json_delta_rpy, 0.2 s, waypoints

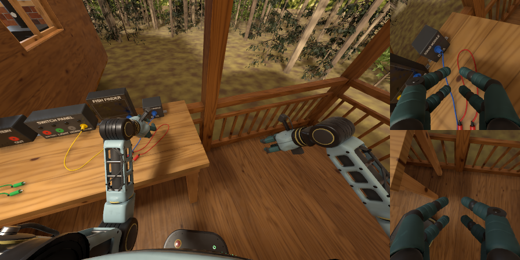R 479 -279 119, 44 24 -86, 47 -88 0, 20, tips 19 -18 131, 19 18 131, -19 18 131, -19 -18 131. L 529 256 132, 73 2 -69, -40 -80 -45, 13, tips 19 14 131, 19 -15 131, -19 -15 131, -19 15 131. Base. Camera 131 5 566, 67 5 -74, 8 -100 0

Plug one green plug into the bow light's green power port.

{"right": {"position": {"x": 0.6, "y": -0.3, "z": -0.3}, "rotation": {"roll": 0.1, "pitch": -0.2, "yaw": -0.1}, "grip": 0.17, "thumb": {"thumb_x": 0.0, "thumb_y": -0.5, "thumb_z": 0.6}, "index": {"index_x": 0.0, "index_y": -0.4, "index_z": 0.1}, "middle": {"middle_x": 0.0, "middle_y": -0.4, "middle_z": 0.1}, "ring": {"ring_x": 0.0, "ring_y": 0.3, "ring_z": 0.4}}, "left": {"position": {"x": -36.4, "y": 17.2, "z": -5.0}, "rotation": {"roll": -13.3, "pitch": 15.6, "yaw": -0.1}, "grip": 0.11, "thumb": {"thumb_x": 0.0, "thumb_y": 0.1, "thumb_z": 0.0}, "index": {"index_x": 0.0, "index_y": 0.1, "index_z": 0.0}, "middle": {"middle_x": 0.0, "middle_y": -0.4, "middle_z": -0.3}, "ring": {"ring_x": 0.0, "ring_y": 0.3, "ring_z": -0.2}}, "base": {"forward": 0.0, "left": 0.2, "turn_left": 0.0}}
